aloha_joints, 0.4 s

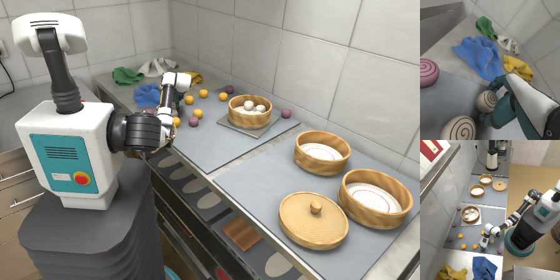R joints 50 -4 71 13 -81 -21, 677 -144 36, 8 4 -100, 90 43 9, 56, tips 15 11 124, 24 82 125, 6 83 125, -9 40 66, -22 39 60. Torso joints 378. Base. Camera -636 -420 759, 81 6 -58, 8 -100 1
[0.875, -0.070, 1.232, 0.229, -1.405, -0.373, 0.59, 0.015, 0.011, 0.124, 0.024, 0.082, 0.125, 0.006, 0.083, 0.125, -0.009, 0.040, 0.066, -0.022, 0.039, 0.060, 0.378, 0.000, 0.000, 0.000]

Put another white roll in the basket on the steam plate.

[0.872, -0.071, 1.232, 0.229, -1.402, -0.374, 0.43, 0.015, 0.018, 0.124, 0.024, 0.074, 0.125, 0.006, 0.074, 0.125, -0.009, 0.040, 0.065, -0.021, 0.039, 0.059, 0.378, 0.000, 0.000, 0.000]
